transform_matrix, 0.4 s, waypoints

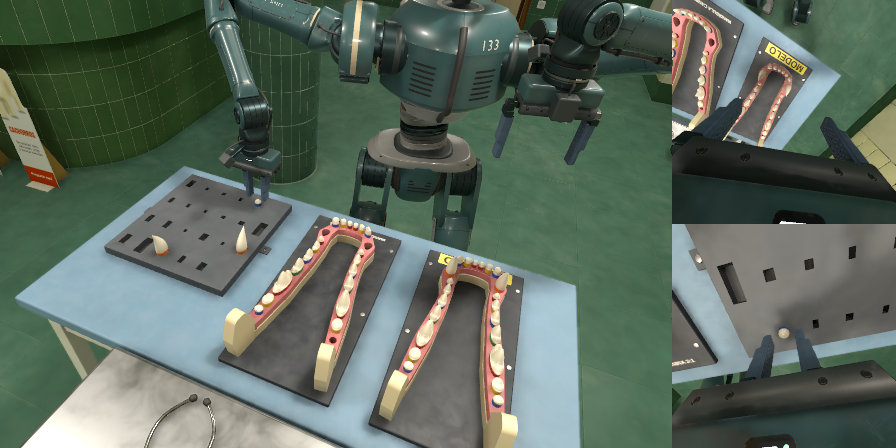R 227 -417 36, 0 0 -100, -30 -95 0, 30. L 416 100 320, 0 0 -100, 0 100 0, 110. Base. Camera 1074 -199 677, -76 -2 -64, -8 99 6
right matrix: 0.953 -0.303 0.001 0.227 -0.303 -0.953 0.003 -0.417 0.000 -0.004 -1.000 0.036; gripper: 0.030
left matrix: -1.000 0.000 0.000 0.416 0.000 1.000 0.000 0.100 0.000 0.000 -1.000 0.320; gripper: 0.110
base: 0.000 0.000 0.000

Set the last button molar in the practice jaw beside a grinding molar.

right matrix: 0.953 -0.303 -0.001 0.228 -0.303 -0.953 0.002 -0.417 -0.001 -0.002 -1.000 0.014
left matrix: -1.000 0.000 0.000 0.417 0.000 1.000 -0.001 0.100 0.000 -0.001 -1.000 0.320
